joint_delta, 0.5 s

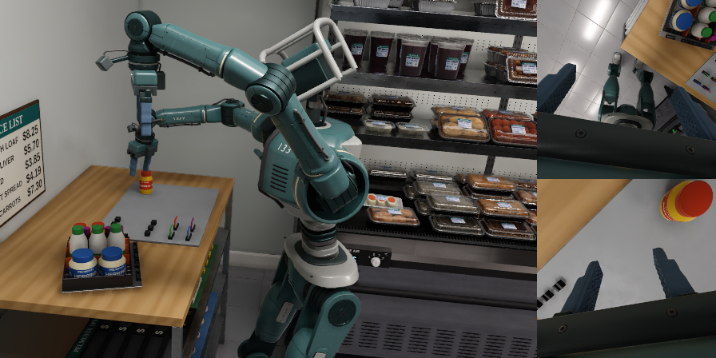R joints 81 81 -87 74 -97 75 -139, 441 -617 138, 13 -14 -98, -72 -69 0, 60. L joints 145 11 -127 55 -35 106 -146, 481 124 520, 0 0 -100, 0 -100 0, 110. Torso joints 471. Base. Camera 573 1338 850, -29 -89 -35, -96 28 7

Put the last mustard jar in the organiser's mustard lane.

R515504471329551481380500 L500501500503500498501500 T501 B500500500
